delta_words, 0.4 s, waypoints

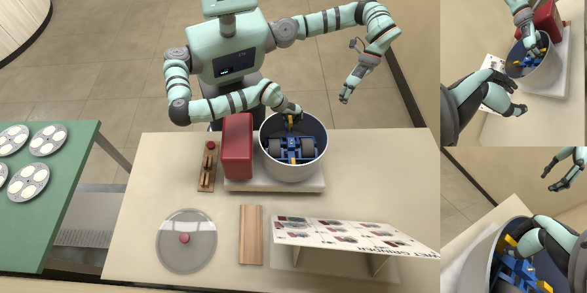R 173 780 579, 0 100 1, 100 0 -7, 9, tips 12 26 104, 17 47 105, 3 48 105. L 355 680 594, 4 100 -4, 67 0 74, 37, tips 13 -14 104, 18 -64 105, 3 -64 106. Base. Camera 985, -11 84 52, 99 13 0

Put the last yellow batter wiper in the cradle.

R down 31 cw 1 close 9t501515495i500490496m501495498 L near 1 open 1t500500500i500500500m500501500 B500500500
